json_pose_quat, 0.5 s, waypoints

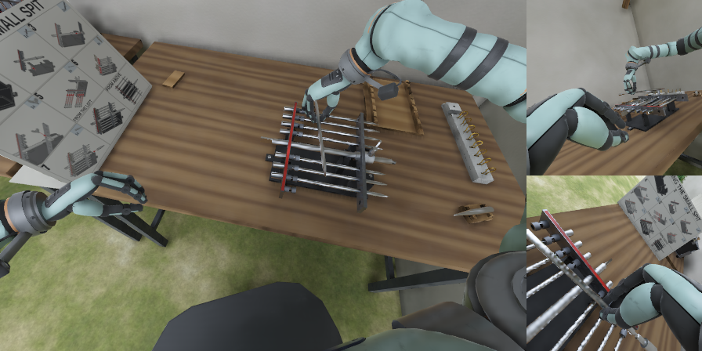R 502 -256 144, 1 -15 -99, 35 93 -14, 5, tips 12 29 105, 18 46 106, 4 47 106. L 369 133 143, -14 -75 -65, -62 57 -53, 3, tips 13 -32 105, 18 -47 105, 3 -47 105. Base. Camera 171 -21 487, 50 -17 -85, -25 -97 5
{"right": {"position": [0.502, -0.256, 0.144], "rotation": [0.019, 0.178, 0.981, -0.073], "gripper": 0.005, "thumb": [0.012, 0.029, 0.105], "index": [0.018, 0.046, 0.106], "middle": [0.004, 0.047, 0.106]}, "left": {"position": [0.369, 0.133, 0.143], "rotation": [0.197, 0.276, -0.865, 0.370], "gripper": 0.003, "thumb": [0.013, -0.032, 0.105], "index": [0.018, -0.047, 0.105], "middle": [0.003, -0.047, 0.105]}, "base": [0.000, 0.000, 0.000]}

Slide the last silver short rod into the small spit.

{"right": {"position": [0.489, -0.134, 0.144], "rotation": [0.048, -0.112, 0.989, -0.088], "gripper": 0.000, "thumb": [0.014, 0.035, 0.103], "index": [0.017, 0.041, 0.104], "middle": [0.004, 0.046, 0.105]}, "left": {"position": [0.369, 0.134, 0.143], "thumb": [0.014, -0.032, 0.105]}}
